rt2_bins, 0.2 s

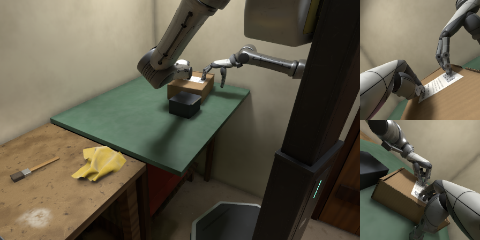R 501 -219 886, 23 11 -97, 88 41 26, 91, tips 10 -4 134, 25 107 136, 6 100 136, -11 107 132. L 627 -146 897, 30 -54 -78, -38 68 -62, 0, tips 19 -52 132, 17 -60 137, 7 -48 70, -11 -46 62. Base. Camera -305 725 1350, 65 -58 -50, -65 -76 3

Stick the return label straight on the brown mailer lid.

0 133 121 132 129 129 121 28 128 128 128 128 128 128 128 132 128 128 128 128 128 128 128 128 128 128 255 128 128 128 128 129 128 128 128 128 128 128 127 128 128 128
